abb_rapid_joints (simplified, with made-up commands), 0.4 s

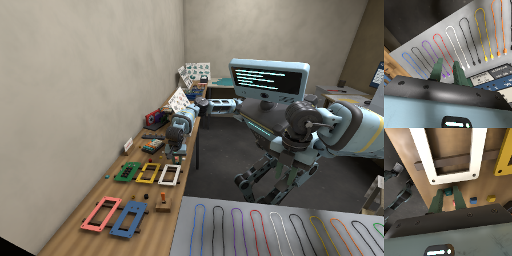R joints 136 9 -109 58 -76 89 -19, 641 -109 14, -7 -15 -99, 91 -42 0, 25. L joints 19 121 41 104 125 -101 53, 433 383 252, -1 0 -100, -34 94 0, 26. Torso joints 241. Base. Camera 855 658 645, -33 -82 -46, -93 38 -1
T_ROB_R: MoveAbsJ [136.1,9.2,-108.6,57.9,-76.2,89.5,-19.2], v10, fine, tool0;
T_ROB_R: g_MoveTo 24.8;
T_ROB_L: MoveAbsJ [19.2,121.2,40.9,104.3,124.6,-100.5,53.4], v10, fine, tool0;
T_ROB_L: g_MoveTo 25.7;
Set_torso [240.7];
Set_base [0.0,0.0,0.0];

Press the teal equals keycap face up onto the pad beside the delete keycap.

T_ROB_R: MoveAbsJ [136.1,9.2,-108.6,57.9,-76.3,89.5,-19.1], v10, fine, tool0;
T_ROB_R: g_MoveTo 0.0;
